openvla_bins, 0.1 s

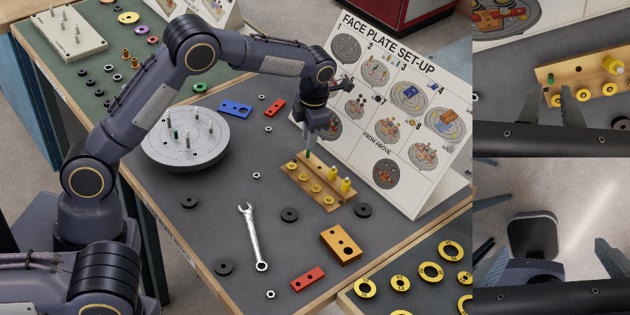R -134 290 754, 1 71 71, -36 66 -66, 110. L 180 -45 1412, 1 71 71, 26 68 -68, 23. Base. Camera 1046, -1 -71 -70

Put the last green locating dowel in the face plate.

128 128 128 128 128 128 255 128 131 132 128 128 128 53 128 128 128
